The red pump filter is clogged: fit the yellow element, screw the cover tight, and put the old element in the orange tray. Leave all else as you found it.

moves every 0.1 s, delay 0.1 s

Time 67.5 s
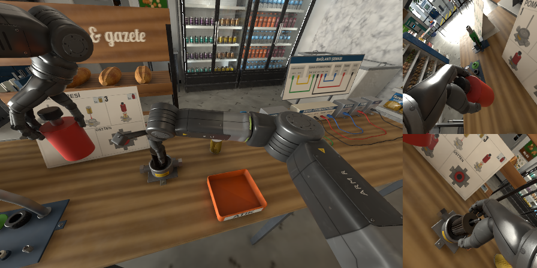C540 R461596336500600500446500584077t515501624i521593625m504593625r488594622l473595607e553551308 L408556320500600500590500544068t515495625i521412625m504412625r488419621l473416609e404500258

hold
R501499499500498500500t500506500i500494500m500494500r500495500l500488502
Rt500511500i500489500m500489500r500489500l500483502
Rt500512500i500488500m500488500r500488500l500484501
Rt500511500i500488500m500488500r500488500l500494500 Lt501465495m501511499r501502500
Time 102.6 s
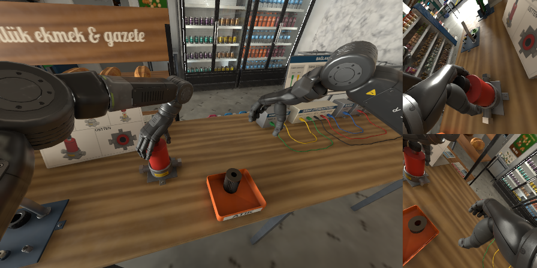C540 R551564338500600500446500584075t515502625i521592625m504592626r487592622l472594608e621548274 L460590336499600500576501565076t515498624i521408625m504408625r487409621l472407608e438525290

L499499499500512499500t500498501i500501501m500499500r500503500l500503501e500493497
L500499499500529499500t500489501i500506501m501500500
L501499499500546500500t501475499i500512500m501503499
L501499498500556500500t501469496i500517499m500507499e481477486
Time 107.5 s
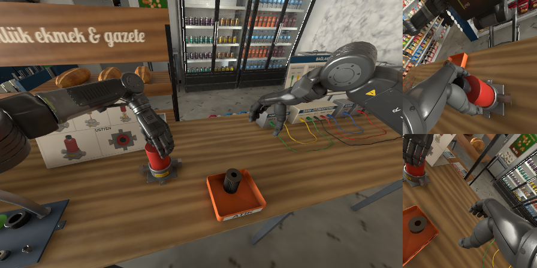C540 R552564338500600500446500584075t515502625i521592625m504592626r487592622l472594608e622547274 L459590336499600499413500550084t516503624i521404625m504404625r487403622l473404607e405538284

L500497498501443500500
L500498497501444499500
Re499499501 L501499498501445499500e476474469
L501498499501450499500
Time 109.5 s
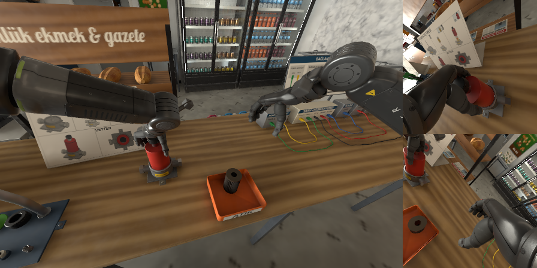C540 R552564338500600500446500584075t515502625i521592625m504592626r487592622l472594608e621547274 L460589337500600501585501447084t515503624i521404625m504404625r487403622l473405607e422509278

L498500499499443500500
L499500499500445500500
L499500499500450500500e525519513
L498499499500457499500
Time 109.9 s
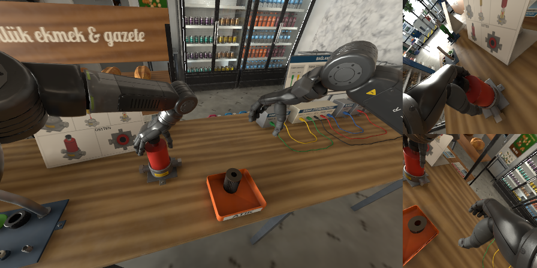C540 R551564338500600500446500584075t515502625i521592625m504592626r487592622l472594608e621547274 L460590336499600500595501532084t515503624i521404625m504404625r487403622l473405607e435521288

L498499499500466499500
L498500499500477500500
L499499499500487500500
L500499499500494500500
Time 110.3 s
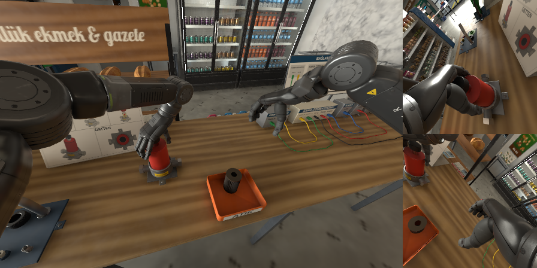C540 R551564338500600500446500584075t515502625i521592625m504592626r487592622l472594608e622547274 L460590336500600500577501564084t515503624i521404625m504404625r487403622l473405607e438526290

Le503500500
hold
hold
hold
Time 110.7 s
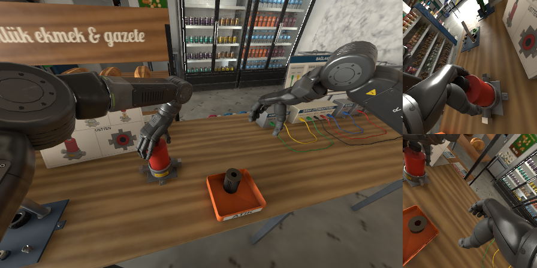C540 R551564338500600500446500584075t515502625i521592625m504592626r487592622l472594608e621547274 L460590337500600500575501566084t515503624i521404625m504404625r487403622l473405607e438526290

hold
hold
L498499499
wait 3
L500499499500501500500t500494500i500506500m500505500r500506500l500505502
L500499499500502500500t500489500i500512500m500511500r500511500l500510502
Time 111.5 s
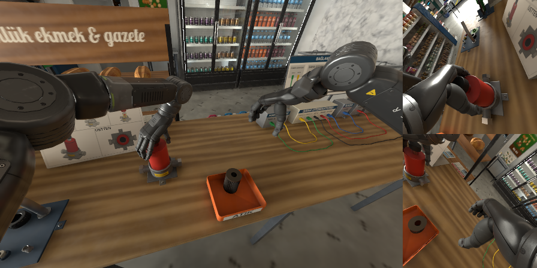C540 R551564338500600500446500584075t515502625i521592625m504592626r487592622l472594608e621547274 L460590337500600499575501566084t515503624i521404625m504404625r487403622l473405607e438526290

L500499499500505500500t500488500i500512500m500512500r500512500l500505502
L499499499501511500500t500499501i500501501m500499500r500503500
L500499500501529499500t500488501i500506501m500501500
L501499500500547499500t501474498i500513500m500504499e488480490
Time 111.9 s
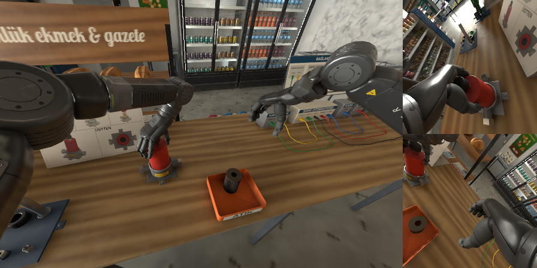C540 R552564338500600500446500584075t515502625i521592625m504592626r487592622l472594608e622547274 L460590337499600499580501559071t515496625i521410625m504410626r487415622l473412610e438525290

L501499498500556500500t502469496i500518499m501508499
L500499498500558500500m501509499
L499499498500557500500t502470495i499522499m501512499r500503500l500503500e461491486
L499499498500558500500
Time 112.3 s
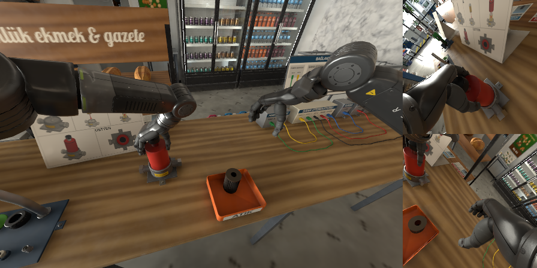C540 R551564338500600500446500584075t515502625i521592625m504592626r487592622l472594608e621547274 L460590337500600500598500480069t515492625i521409625m504409625r487412622l473411609e425516284

L499499498500558500500t502469495
L500499498500557500500e453501479
L500498498500557499500
L499499498500557499500e451512475
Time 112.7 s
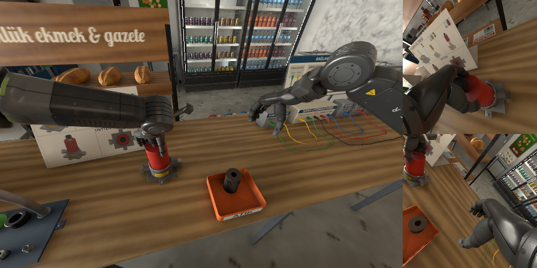C540 R551564338500600500446500584075t515502625i521592625m504592626r487592622l472594608e622547274 L460590336499600500559500419068t515493625i521410625m504410625r487415622l473414609e411516278

L499499498500553499500
L499498497500550500500
L499499498500546499500e472519485
L499499498500542499500
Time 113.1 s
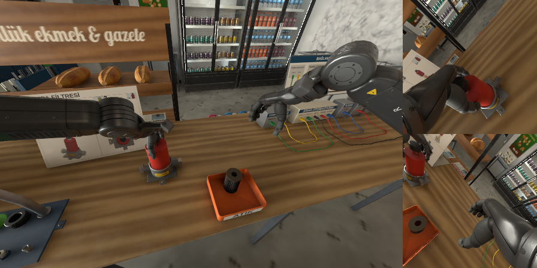C540 R552564338500600500446500584075t515502625i521592625m504592626r487592622l472594608e622547274 L460590335499600500477500403068t515493625i521409625m504409625r487415622l473414609e390524266

L499498498500539499500
Re499499501 L500498499500539500500e488536503
L500498499500540500500e492546510
L499499499500541500500
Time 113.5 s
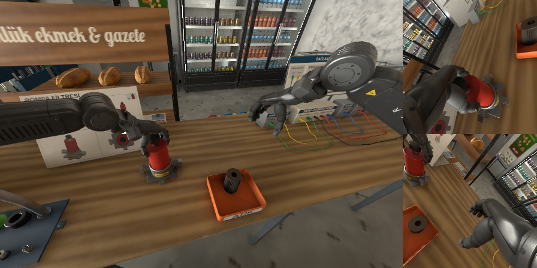C540 R552565338500600500446500584075t515502625i521592625m504592626r487592622l472594608e622548274 L460591336500600500428500431068t515493625i521410625m504410625r487415622l473414609e385538267

L499499499500544500500
L499499499500548500500
L499499499500552500500
L499499500500556501500
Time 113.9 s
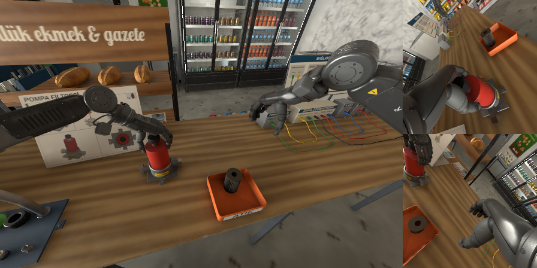C540 R552564338500600500446500584075t515502625i521592625m504592626r487592622l472594608e622547274 L459590335500600500401500489068t515493625i521410625m504410625r487415622l473414609e391548275

L500499500500557501500e548504535
L500499500500557500500
L500499499500552500500
L500499499500543501500e545496520
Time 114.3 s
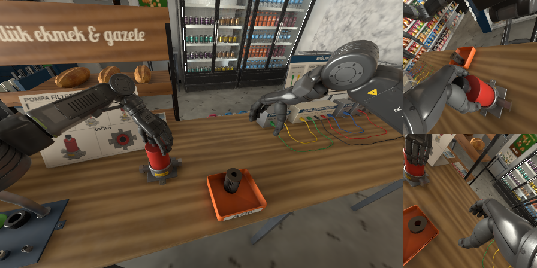C540 R552564338500600500446500584075t515502625i521592625m504592626r487592622l472594608e622547274 L459590336501600500423501564068t516493625i521410625m504410625r487415622l473414609e410549288

L500499499500535501500
L500499499501532501500e534482509
L500499499501531501500e534469505
L499499499501529502500e535465503
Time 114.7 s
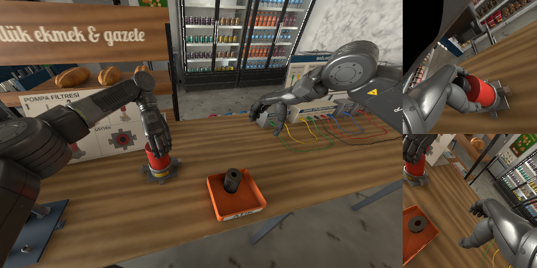C540 R552564338500600500446500584075t515502625i521592625m504592626r487592622l472594608e622547274 L460591336501600500465501594068t516494625i521410625m504411625r487415622l473414609e424543292

L499499499500522502500e529475500
L499498499500513501500
L498498499501506501500t499467495i499519499m501509499e509493500
hold
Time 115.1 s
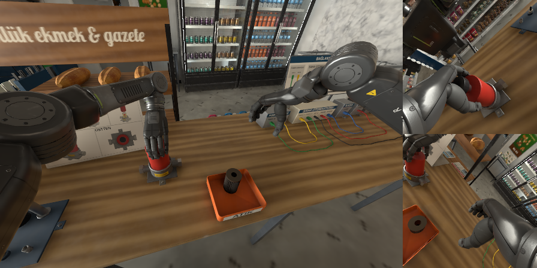C540 R552564338500600500446500584075t515502625i521592625m504592626r487592622l472594608e622547274 L459590336501600499490501600068t517494625i521410625m504411625r487415622l473414609e431536292

hold
hold
L499499499500499500500t499480499i499512500m500506500
L499499499500497500500t500497500i500502500m500501500
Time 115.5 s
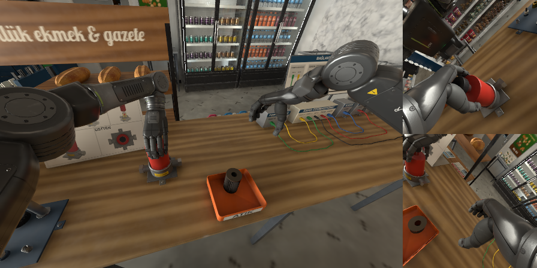C540 R552564338500600500446500584075t515502625i521592625m504592626r487592622l472594608e622547274 L459590336500600499492501600069t515494625i521410625m504410625r487415622l473414609e432534292

L499499499500496500500t501501500i500499500m500499500r500499500l500499500
L499499499501493500500t501501500i500499500m500499500r500498500
L499499499501485500500t501502500i500498500m500498500r500497500l500498500e487506499
L498499498500474500500t500502500i500498500m500498500r500497500l500497500
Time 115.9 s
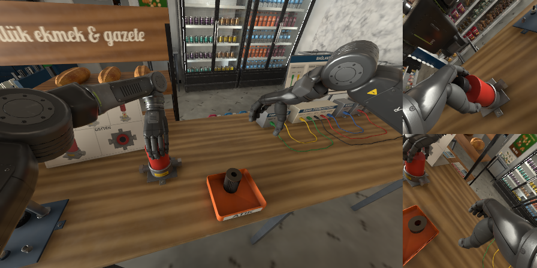C540 R552564338500600500446500584075t515502625i521592625m504592626r487592622l472594608e621547274 L459590336500600500479500598073t516496625i522408625m504408625r487413622l473413609e429535292

L497499498500461500500t500508500i499494500m500494500r500490500l500494498
L498499497500450500500t500506500i499496500m500496500l500492497e451503484
L499499497500444499500t500504500i500499500m500498500e442509479
L499499497501443499500
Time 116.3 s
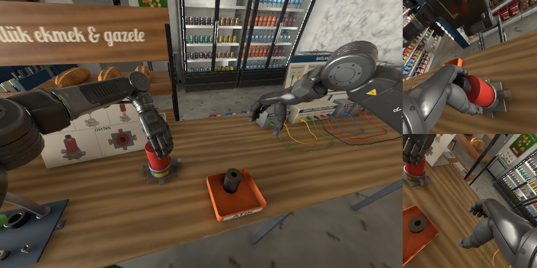C540 R551564338500600500446500584075t515502625i521592625m504592626r487592622l472594608e622547274 L459591336499600500424500565085t516503625i521403625m504403625r487404622l472404607e411538286

L500498498501442499500i500501500
L501497498501443499500
L500499498501444499500e465483467
L500499498501446499500
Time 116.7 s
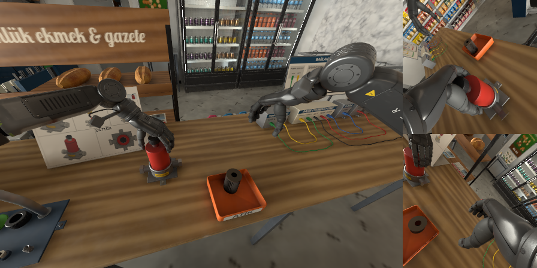C540 R552565338500600500446500584075t515502625i521592625m504592626r487592622l472594608e622548274 L459591336499600500400499498084t516503625i521404625m504404625r487404622l472403606e395536277

L501499498501451499500e491465475
L502498498501456499500
L502498498500460500500e522448487
L501499498500466500500
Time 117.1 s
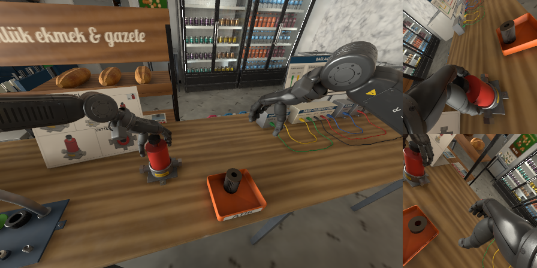C540 R552564338500600500446500584075t515502625i521592625m504592626r487592622l472594608e622547274 L460591336500600500424500435084t516503625i521404625m504404625r487404622l472403606e391522266

L500499499501471500500
L499499499500474500500e536464496
L499498499500474500500e526479499
L500499499500471500500e521487502
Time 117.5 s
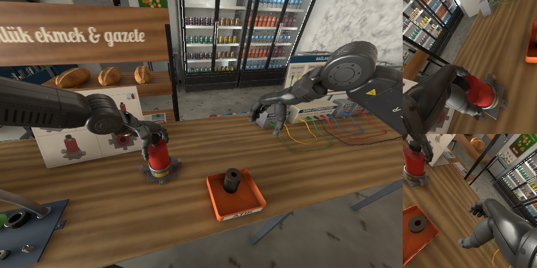C540 R552564338500600500446500584075t515502625i521592625m504592626r487592622l472594608e621548274 L460590336500600500457500410084t516503625i521404625m504404625r487404622l472403606e404502262

L500499500500467500500e520492505
L500498500500465500500e513500509
L500499500501460500500e508510516
L500499501501452500500e510520526
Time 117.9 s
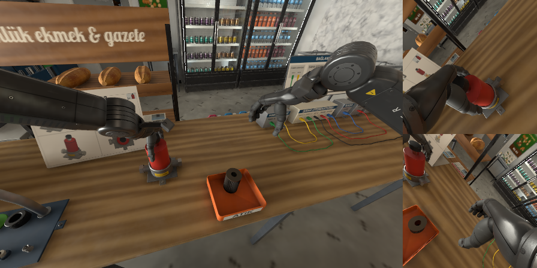C540 R552564338500600500446500584075t515502625i521592625m504592626r487592622l472594608e622548274 L460590336500600500503500400084t516503625i521404625m504404625r487404622l472403606e411499264

L500500501500445500500e515527533
L500500500500442500500e527522532
L500500500500442500500e532523531
L500499500500443500500e528529530
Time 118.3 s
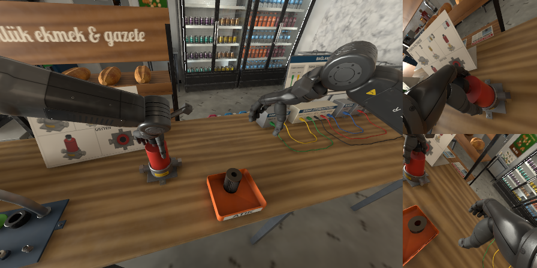C540 R552564338500600500446500584075t515502625i521592625m504592626r487592622l472594608e622547274 L460590337500600501579501438084t516503625i521404625m504404625r487404622l472403606e421510278

L499500499499442499500
L498500499499442499500
L499500499499446500500e531521517
L499500499499450500500e527517512
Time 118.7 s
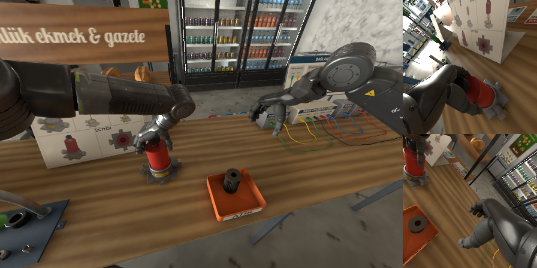C540 R552565338500600500446500584075t515502625i521592625m504592626r487592622l472594608e622547274 L460590337500600500599500515084t516503625i521404625m504404625r487404622l472403606e433520287

L499500499500457500500
L498499499500467500500
L498500498500478500500
L499499499500487500500
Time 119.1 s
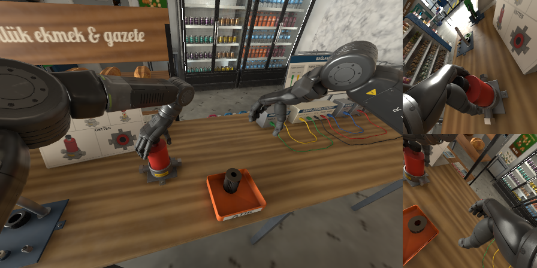C540 R551564338500600500446500584075t515502625i521592625m504592626r487592622l472594608e621547274 L459590337499600500581501559084t516503625i521404625m504404625r487404622l472403606e437524290

L500499499500493500500
hold
hold
hold
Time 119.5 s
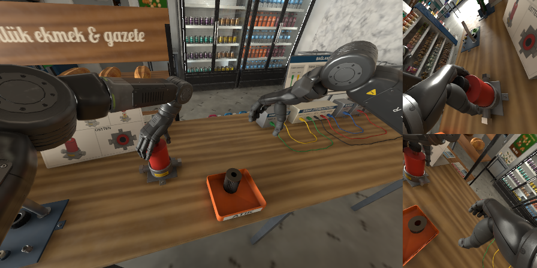C540 R551564338500600500446500584075t515502625i521592625m504592626r487592622l472594608e621547274 L460590337499600499575501566084t516503625i521404625m504404625r487404622l472403606e438526291

L498499499501501499500t499495500i500506500m500505500r501505500l500502501
L498499499501503499500t499490500i500511500m500511500r500511500l500507503
L499499499500506500500t500489500i500512500m500512500r500512500l500509503
L500499499500511500500t500491500i500499500m500500499r500505500l500508502
L501499499500526500500t500494500i500504500m500501499r500501500l500503500e498488495
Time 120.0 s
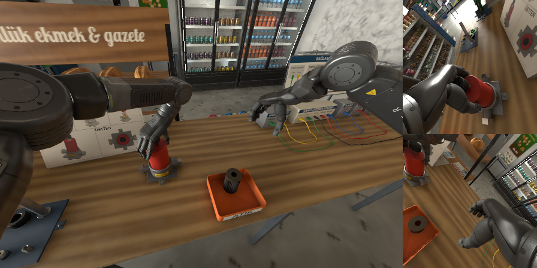C540 R552564338500600500446500584075t515502625i521592625m504592626r487592622l472594608e622547274 L459590337500600500579501561070t515496625i521411625m504411626r487415622l472411609e437525290

L501498499500542500500t500481499i500511500m500505499
L500498498500550500500t501470497i500520499m500510499l500499500
L500498498500551500500t501470497m501511500e478480486
L500499498500551500500t501468495i499523498m501513499r500503500l500503500e471487487
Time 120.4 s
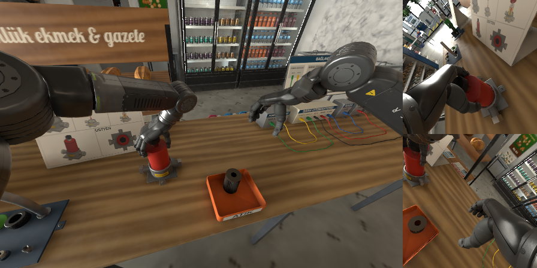C540 R551565338500600500446500584075t515502625i521592625m504592626r487592622l472594608e621547274 L460591337500600500599500516069t516493625i521410625m504410625r487414622l472413609e433520287

L500498498500551500500r500504500l500504500e461497488
L500498498500552500500t500468495
L499498498500551500500m500513499r501504500e458498482
L500498497500552499500
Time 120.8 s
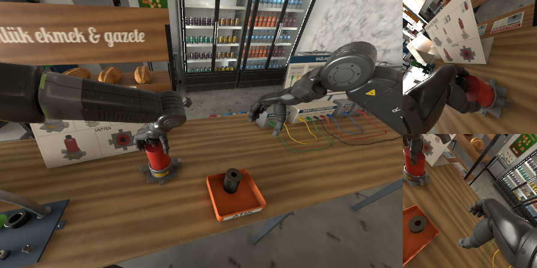C540 R551564338500600500446500584075t515502625i521592625m504592626r487592622l472594608e622547274 L460591337500600500584500445068t516494625i521411625m504411625r487417622l472416609e419516282

L499498497500552499500e455506478
L499498497500551499500
L499498497500550500500e460513478
L499498497500549499500
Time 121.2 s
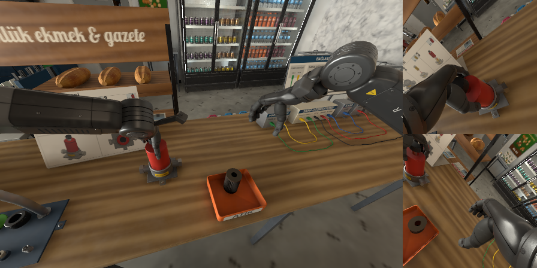C540 R552564338500600500446500584075t515502625i521592625m504592626r487592622l472594608e622547274 L460591336500600500514500401068t516493625i521411625m503411625r488417622l472416609e397520270

L498498498500545499500
L498498498500542499500
L498498498500539499500
L499498499500538499500e487530501
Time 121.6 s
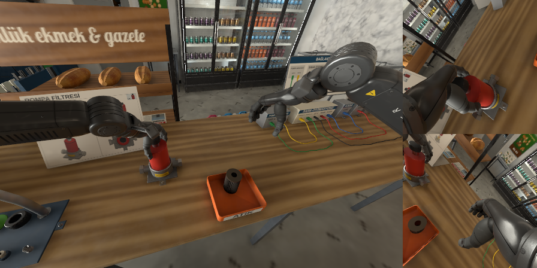C540 R552565338500600500446500584075t515502625i521592625m504592626r487592622l472594608e622548274 L460591336499600501452500412068t516493625i521411625m503410625r488417622l472416609e387528266

L499498499499540499500e491544508
L498498499499541499500e497553514
L498498499499542499500t500467495m502512499r500504499e506546517
L498498499500541500500
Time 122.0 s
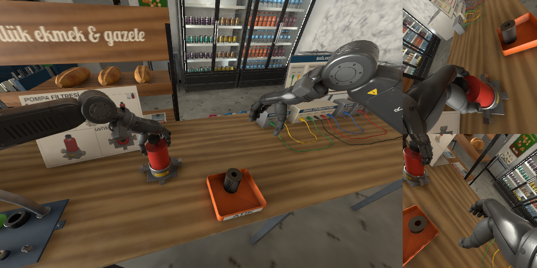C540 R552564338500600500446500584075t515502625i521592625m504592626r487592622l472594608e622547274 L460590335500600500412500453068t515494625i521411625m503411625r488417622l472416609e386547270

L499498500500537500500
L499498499500532500500
L499498499500527500500
L499498499500523500500t496466495
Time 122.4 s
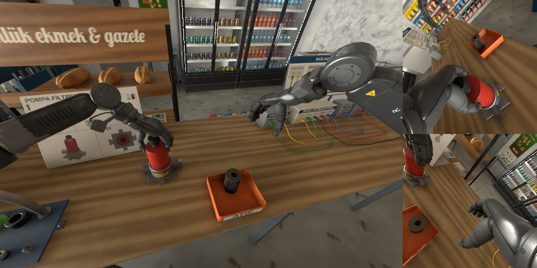C540 R552565338500600500446500584075t515502625i521592625m504592626r487592622l472594608e622548274 L459591336500600500400500496068t517494625i521411625m504411626r487418621l472416609e391551276

L499498499500518500500
L499498498500512500500
L499498498500509500500t492466494m502512498r501501500
L499499499500499500500
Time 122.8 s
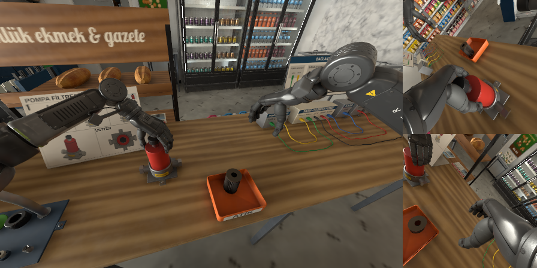C540 R552565338500600500446500584075t515502625i521592625m504592626r487592622l472594608e622547274 L459591336500600500402500520068t521494625i520411625m503412626r487419621l472416609e396553280

Lt488466494i502522499r501500500
hold
Lt489466494r500503500
hold
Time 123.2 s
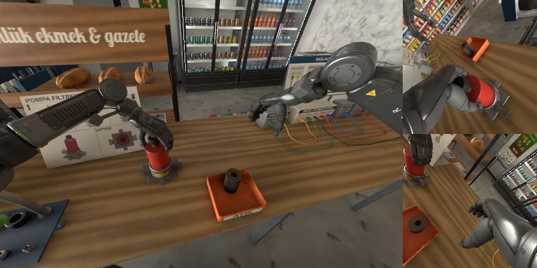C540 R552565338500600500446500584075t515502625i521592625m504592626r487592622l472594608e622548274 L459591336500600500402500518068t519494625i520411625m504411625r488418621l472416609e396553280

L499499499500501500500t492476497i501516499m501508499r500502500
L499499498500499500500t497493500i500504500m500502500r501500500
L500499498500496500500t500501500i500499500m500499500r500499500l500499500
L500499498501495500500i500498500m500499500r500498500l500498500
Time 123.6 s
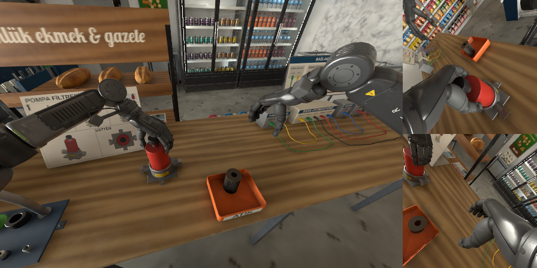C540 R552565338500600500446500584075t515502625i521592625m504592626r487592622l472594608e622548274 L459591336500600500401500514070t518495625i521410625m504410625r488417621l472416609e395553279

L500497498501494500500t501501500i500498500m500498500r500498500l500497500
L499488499500492500500t501501500i500497500m500497500r500497500l500497500
L500478499500489500500t500506500i500495500m500494500r500492500l500493499
L500468499500485500500t498511500i500490500m500489500r500484500l500486495e494481493
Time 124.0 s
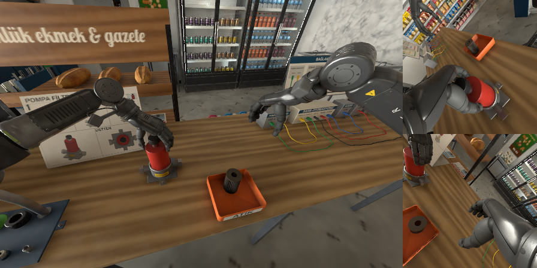C540 R552565338500600500446500584075t515502625i521592625m504592626r487592622l472594608e622548274 L460587336500600500400500502077t519498625i521406625m504407625r488413621l472411609e393551277

L500462499500482500500t497514498i500488499m500487500r500483500l500486494
L496456496500478499500
L491457491500476499500t498505499r500493500l500495497
L481464482500476500500r500496500
